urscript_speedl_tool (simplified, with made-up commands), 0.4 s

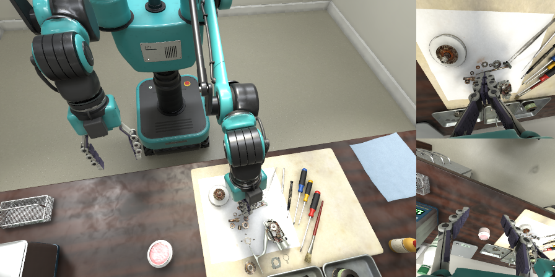R -196 492 219, 7 97 -24, 94 1 33, 76. L 131 599 122, 19 95 -25, 92 -8 39, 0. Camera 1436, 4 87 49, 100 -4 0

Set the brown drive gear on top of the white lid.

right: speedl(in_tool([0.000, 0.000, 0.000, 0.00, 0.00, 0.00]), a=5)
right: rq_move(87)
left: speedl(in_tool([0.006, -0.001, 0.022, 0.01, -0.05, -0.03]), a=5)
left: rq_move(255)
